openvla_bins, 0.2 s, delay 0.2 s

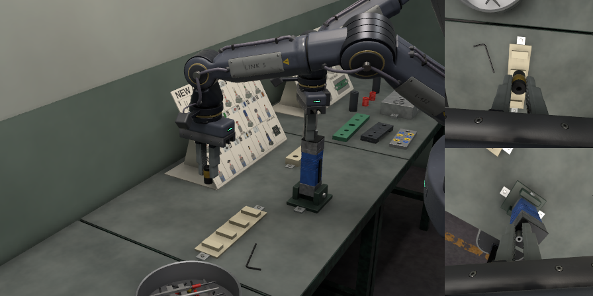R 218 -34 1348, 2 91 40, -9 -40 91, 9. L -30 48 1149, 2 91 41, -83 -21 51, 18. Base. Camera 721, -2 -91 -41

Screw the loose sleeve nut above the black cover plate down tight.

129 129 126 126 46 91 56 128 128 128 128 128 128 28 128 128 128
